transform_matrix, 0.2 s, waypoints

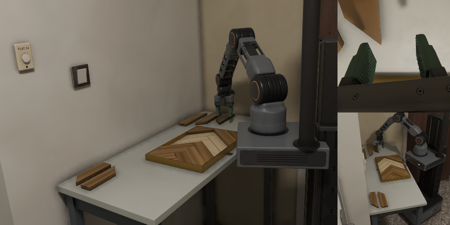R 260 -470 64, 0 0 -100, -98 22 0, 58. Base. Camera 145 1382 602, 22 -94 -27, -98 -21 -7
matrix: -0.217 -0.976 -0.004 0.260 -0.976 0.217 0.004 -0.470 -0.003 0.005 -1.000 0.064; gripper: 0.058
base: 0.000 0.000 0.000

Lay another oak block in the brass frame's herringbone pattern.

matrix: -0.334 -0.943 0.003 0.264 -0.943 0.334 -0.001 -0.524 0.000 -0.003 -1.000 0.063
